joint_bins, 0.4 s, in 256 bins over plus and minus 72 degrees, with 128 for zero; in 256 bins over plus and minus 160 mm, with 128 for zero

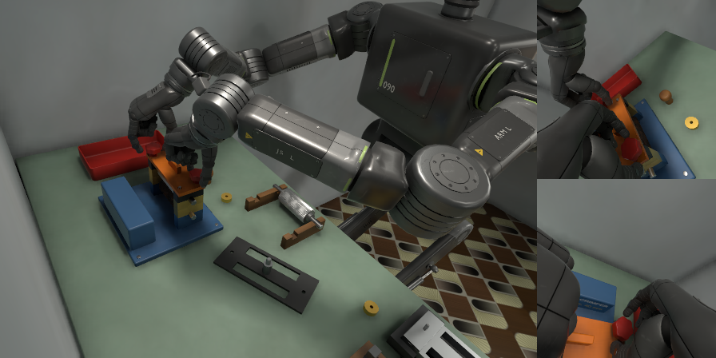R joints 62 26 -47 91 28 -91 50, 605 -158 140, 0 1 -100, 99 -16 0, 22, tips 15 21 124, 15 73 126, 6 43 74, -10 40 66, -22 40 58. L joints 81 16 -74 71 92 -64 -32, 547 -43 140, 0 -1 -100, -16 99 -1, 23, tips 15 -21 125, 15 -73 126, 7 -44 74, -10 -40 66, -21 -39 59. Torso joints 256. Base. Camera 725 467 544, -45 -66 -60, -87 47 14

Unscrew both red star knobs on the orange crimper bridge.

128 128 128 128 128 128 128 55 128 129 128 128 126 128 128 128 128 128 128 128 128 128 129 128 128 128 128 128 128 128 54 128 125 128 128 129 128 128 128 128 128 128 128 128 128 128 128 128 128 128
